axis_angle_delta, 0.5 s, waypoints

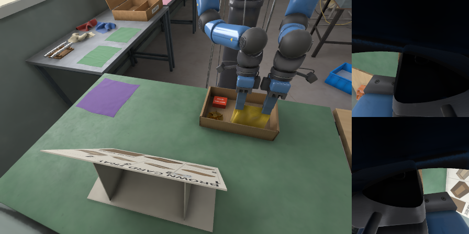R 518 50 114, 26 4 -96, 96 0 26, 3. L 517 142 113, 26 -3 -97, -97 0 -26, 4. Base. Camera 987 -5 578, -59 -27 -76, -32 94 -9

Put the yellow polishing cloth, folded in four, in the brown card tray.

right position: -6.3 0.0 -6.0; rotation: -0.30 -0.93 -0.20 1.8; gripper: 0.0
left position: -6.3 0.0 -6.0; rotation: 0.00 -0.99 -0.10 2.0; gripper: 0.1
base: 0.0 0.0 0.0
